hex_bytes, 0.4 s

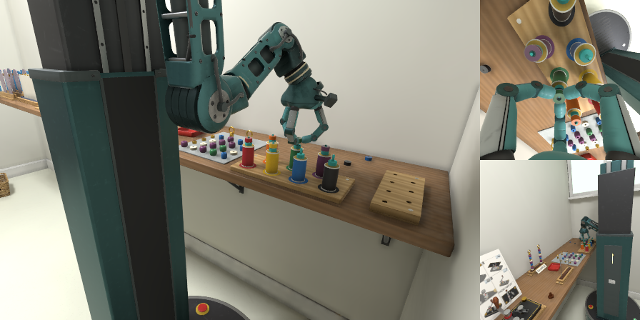R 150 195 634, 0 100 0, -100 0 5, 15, tips 0 -17 135, 12 7 136, -14 8 135. Base. Camera 278, 1 36 93, 100 -3 0

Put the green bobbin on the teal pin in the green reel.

7FF801860800800800FF0800800800800800800800800800800800800
